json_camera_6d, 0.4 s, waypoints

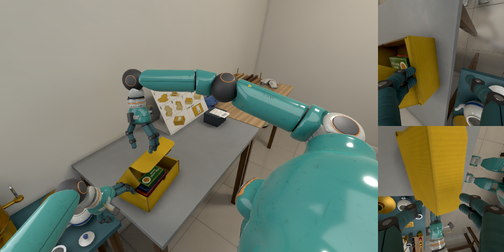R -167 74 697, 6 96 28, 87 8 -48, 70, tips 0 -44 146, 12 43 147, -12 43 147. L -247 283 693, 24 47 85, -52 80 -30, 96, tips 0 57 146, 12 -56 146, -12 -56 147. Base. Camera 679, 2 -84 -54
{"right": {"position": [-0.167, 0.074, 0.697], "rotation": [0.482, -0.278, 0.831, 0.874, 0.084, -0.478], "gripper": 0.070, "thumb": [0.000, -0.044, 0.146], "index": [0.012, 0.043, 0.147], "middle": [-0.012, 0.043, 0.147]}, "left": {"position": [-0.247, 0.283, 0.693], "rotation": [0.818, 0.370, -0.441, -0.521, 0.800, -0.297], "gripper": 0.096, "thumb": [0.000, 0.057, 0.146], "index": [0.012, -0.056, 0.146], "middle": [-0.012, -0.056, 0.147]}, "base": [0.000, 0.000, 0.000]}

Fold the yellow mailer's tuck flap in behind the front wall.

{"right": {"position": [-0.169, 0.083, 0.700], "rotation": [0.486, -0.279, 0.828, 0.870, 0.068, -0.487], "gripper": 0.071, "thumb": [0.000, -0.045, 0.146], "index": [0.012, 0.044, 0.147], "middle": [-0.012, 0.043, 0.147]}, "left": {"position": [-0.245, 0.297, 0.696], "rotation": [0.808, 0.370, -0.458, -0.541, 0.774, -0.330], "gripper": 0.081, "thumb": [0.000, 0.057, 0.146], "index": [0.012, -0.031, 0.147], "middle": [-0.012, -0.054, 0.147]}, "base": [0.000, 0.000, 0.000]}
